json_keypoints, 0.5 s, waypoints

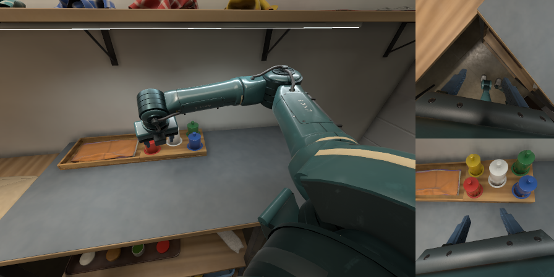R 529 -230 153, 51 -19 -84, -34 -94 1, 66. L 417 239 139, 14 0 -99, 0 -100 0, 80. Base. Head -42 36. Camera 94 -59 481, 60 -54 -59, -67 -74 0
{"right": {"points": [468.4, -207.2, 254.1, 544.0, -190.0, 152.9, 514.9, -270.9, 154.0]}, "left": {"points": [400.3, 239.2, 257.6, 417.4, 189.5, 138.8, 417.0, 289.0, 138.8]}, "base": [0.0, 0.0, 0.000], "head": [-0.732, 0.627]}

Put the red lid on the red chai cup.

{"right": {"points": [418.4, -198.4, 255.1, 494.6, -184.2, 153.1, 459.4, -266.7, 154.8]}, "left": {"points": [400.3, 239.2, 257.4, 417.4, 189.6, 138.6, 417.0, 289.1, 138.6]}}
